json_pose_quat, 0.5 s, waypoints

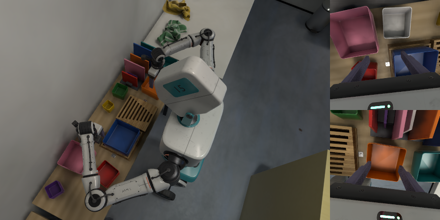R 350 -314 968, 0 0 -100, -8 -100 0, 91. L 462 213 975, 0 -1 -100, 0 -100 1, 104. Base. Camera 94 427 2172, 9 -43 -90, -91 -39 10
{"right": {"position": [0.350, -0.314, 0.968], "rotation": [0.001, 0.999, -0.042, 0.000], "gripper": 0.091}, "left": {"position": [0.462, 0.213, 0.975], "rotation": [0.004, 1.000, -0.001, -0.002], "gripper": 0.104}, "base": [0.000, 0.000, 0.000]}

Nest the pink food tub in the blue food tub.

{"right": {"position": [0.349, -0.314, 0.968]}, "left": {"position": [0.542, 0.312, 0.972], "rotation": [0.002, 1.000, 0.014, 0.000]}}
